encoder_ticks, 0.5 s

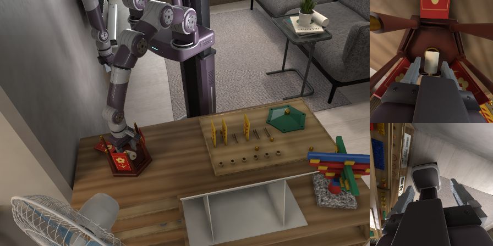R joints -14 23 36 118 1 2 13, 329 -117 170, 0 -1 -100, 0 -100 1, 94. L joints 15 59 32 54 -1 34 -95, 527 322 70, -1 0 -100, -99 -16 1, 54. Torso joints 780. Base. Camera 769 1152 996, -40 -60 -70, -77 63 -10
1892,2307,2456,3393,2060,2076,2192,94,2219,2724,2416,2663,2036,2434,968,54,780,0,0,2048

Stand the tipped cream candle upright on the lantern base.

1892,2307,2457,3393,2060,2075,2192,94,2219,2763,2411,2639,2035,2423,969,54,780,0,0,2048
